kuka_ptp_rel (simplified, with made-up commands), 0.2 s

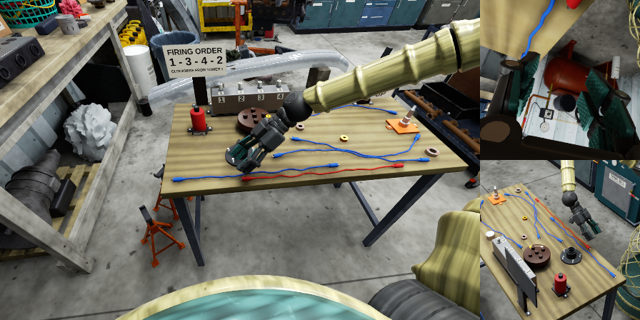R joints 138 51 22 122 -9 -35 84, 589 -168 115, -6 75 -66, -100 -8 1, 58. Torso joints 569. Base. Camera 128 -24 618, 66 -20 -72, -29 -96 0

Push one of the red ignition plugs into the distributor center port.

PTP_REL {A1 -2.83, A2 5.87, A3 0.59, A4 0.81, A5 0.84, A6 3.90, A7 -1.01}
GRIP(53.5)
